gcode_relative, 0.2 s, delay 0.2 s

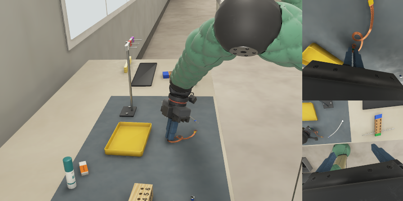R 570 -474 471, 0 0 -100, 0 -100 0, 110. L 683 -60 20, 23 12 -96, -47 88 0, 6. Camera 767 906 590, -2 -91 -41, -100 4 -4

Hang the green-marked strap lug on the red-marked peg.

T1 G91 G1 X-1.3 Y0.1 Z0.6
T2 G91 G1 X-0.8 Y0.2 Z8.0 A0.0 B0.0 C0.0 S0.4
